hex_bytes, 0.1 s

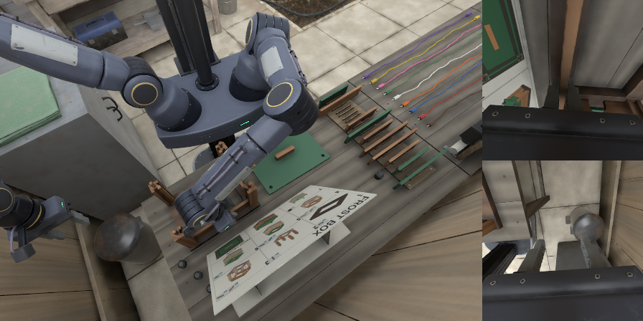R -494 576 122, 0 100 0, -84 0 -54, 56. L -93 724 193, 29 94 19, -54 0 84, 8. Base. Camera 777, -8 88 46, 100 9 0

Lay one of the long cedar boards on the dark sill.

8008008008008008007CD8008008008007F97F7C95800800800
